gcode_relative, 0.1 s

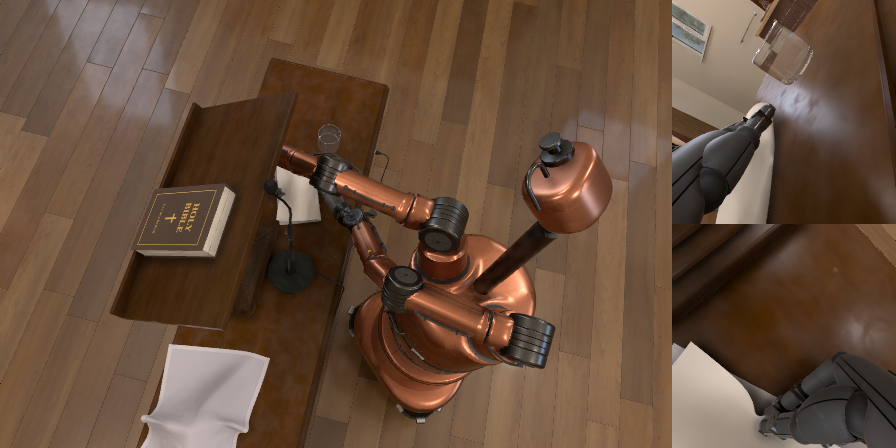R 275 -607 772, -45 64 -63, 53 -37 -76, 0, tips 11 33 106, 15 42 105, 5 36 58, -9 34 52. L 150 -498 761, 8 -26 -96, 7 97 -25, 25, tips 47 -87 62, 22 -120 82, 4 -129 86, -15 -122 81. Camera 636 95 2467, -25 -28 -93, -85 53 7

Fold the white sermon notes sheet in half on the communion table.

T2 G91 G1 X-1.0 Y-0.8 Z-9.8 A0.0 B0.0 C0.0 S24.6
